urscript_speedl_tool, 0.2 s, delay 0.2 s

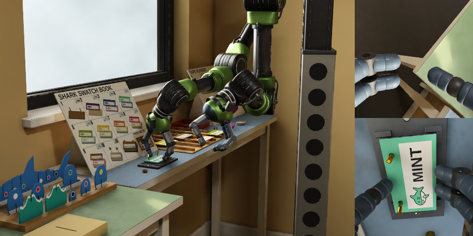R -66 477 1922, 1 100 0, 89 -1 -46, 46, tips 0 -32 145, 12 31 147, -12 31 147. L 92 363 1535, -23 85 -47, -92 -34 -17, 27, tips 0 23 129, 12 -22 131, -12 -22 131. Base. Camera 1270, 0 18 98, 100 0 0

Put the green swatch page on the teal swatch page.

speedl(in_tool([0.002, -0.001, -0.026, 0.00, 0.00, 0.00]), a=5) # right
rq_move(158) # right
set_thumb([0.000, 0.000, 0.000]) # right
set_index([0.000, 0.000, 0.000]) # right
set_middle([0.000, 0.000, 0.000]) # right
speedl(in_tool([0.000, 0.000, 0.000, 0.00, 0.00, 0.00]), a=5) # left
rq_move(198) # left
set_thumb([0.000, 0.000, 0.000]) # left
set_index([0.000, 0.000, 0.000]) # left
set_middle([0.000, 0.000, 0.000]) # left
set_base([0.000, 0.000, 0.00])
